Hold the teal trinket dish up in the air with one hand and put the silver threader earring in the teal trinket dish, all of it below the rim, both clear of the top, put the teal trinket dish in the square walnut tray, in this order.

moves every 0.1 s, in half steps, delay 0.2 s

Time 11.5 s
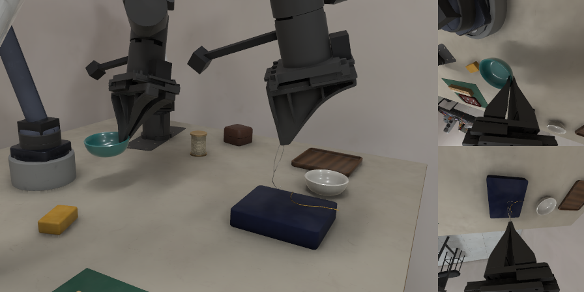C518 R522536377528595512515483597000 L459547407492591458570535563004

R500494500
hold
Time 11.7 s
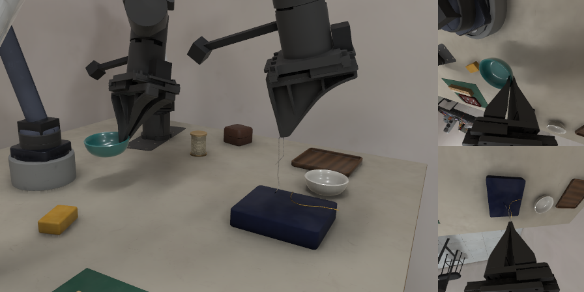C518 R522535377528595514516481597000 L459547407492591458570535563004

hold
hold
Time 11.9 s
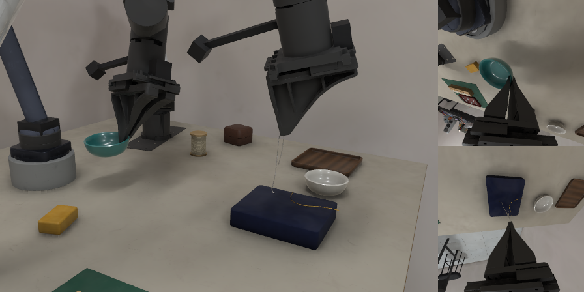C518 R522534377528595514516481597000 L459547407492591458570535563004

hold
hold
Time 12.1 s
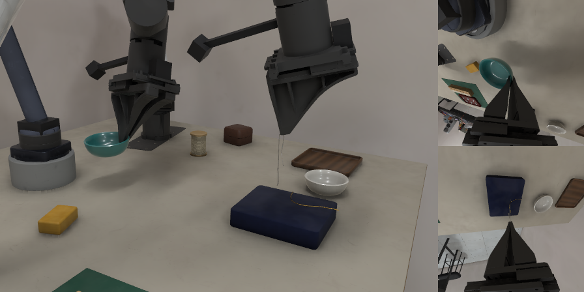C518 R522534377528595514516481597000 L459547407492591458570535563004

hold
hold
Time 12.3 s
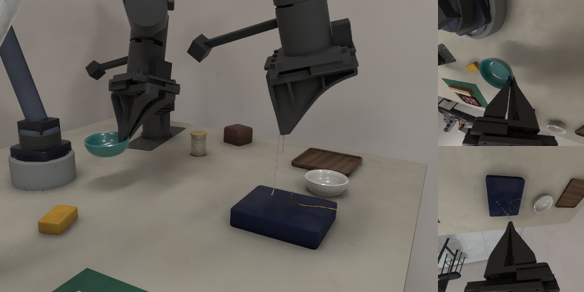C518 R522534377528595514516481597000 L459547407492591458570535563004

hold
hold
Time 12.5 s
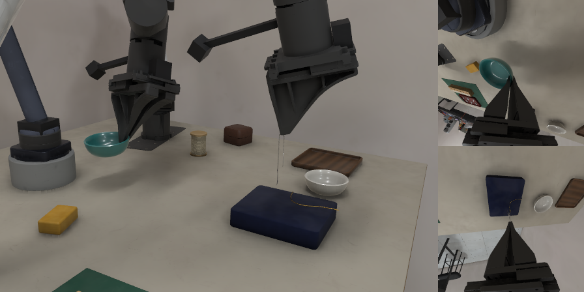C518 R522534377528595514516481597000 L459547407492591458570535563004

hold
hold
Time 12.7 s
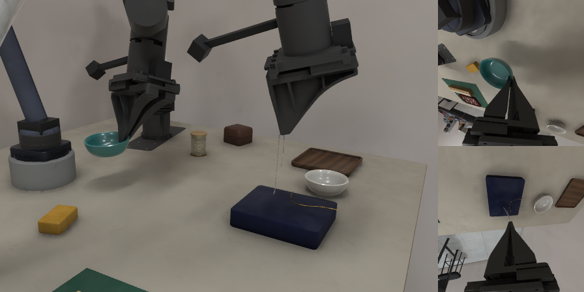C518 R522534377528595514516481597000 L459547407492591458570535563004

hold
hold
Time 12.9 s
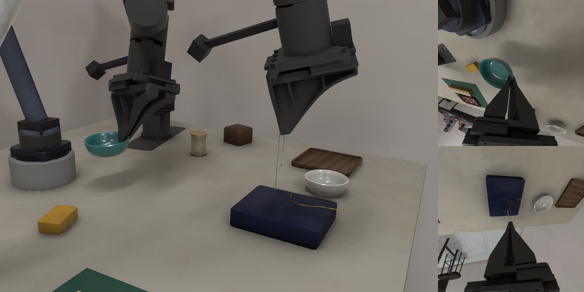C518 R522534377528595514516481597000 L459547407492591458570535563004

hold
hold
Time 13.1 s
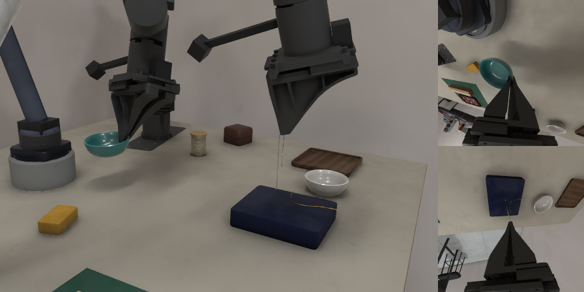C518 R522534377528595514516481597000 L459547407492591458570535563004

hold
hold
